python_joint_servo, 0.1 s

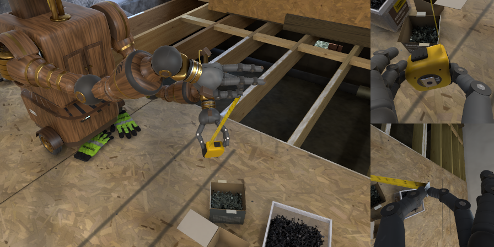R joints 82 -9 43 35 -76 -9, 850 17 567, 56 66 -50, 61 8 79, 0, tips 0 -17 144, 23 83 143, 0 -1 143, -23 85 142. L joints 29 3 88 37 -81 37, 706 132 198, 50 -55 -67, -81 -57 -14, 69, tips 0 37 148, 23 -62 146, 0 -50 148, -23 -51 148. Torso joints 16. Camera 1150 -630 1015, -47 62 -63, 80 60 -1
right.servo_j([1.440, -0.158, 0.744, 0.611, -1.330, -0.164])
right.gripper.move(0.000)
right.move_thumb(0.000, -0.017, 0.144)
right.move_index(0.023, 0.083, 0.143)
right.move_middle(0.000, -0.001, 0.143)
right.move_ring(-0.023, 0.085, 0.142)
left.servo_j([0.501, 0.059, 1.531, 0.651, -1.416, 0.645])
left.gripper.move(0.069)
left.move_thumb(0.000, 0.037, 0.148)
left.move_index(0.023, -0.062, 0.146)
left.move_middle(0.000, -0.050, 0.148)
left.move_ring(-0.023, -0.051, 0.148)
torso.move(0.016)

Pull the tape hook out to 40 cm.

right.servo_j([1.497, -0.151, 0.693, 0.603, -1.322, -0.157])
right.move_thumb(0.000, -0.003, 0.138)
right.move_index(0.023, 0.082, 0.144)
right.move_middle(0.000, -0.012, 0.136)
right.move_ring(-0.023, 0.080, 0.144)
left.servo_j([0.506, 0.072, 1.523, 0.679, -1.422, 0.618])
left.gripper.move(0.054)
left.move_thumb(0.000, 0.012, 0.142)
left.move_middle(0.000, -0.029, 0.148)
left.move_ring(-0.023, -0.030, 0.147)
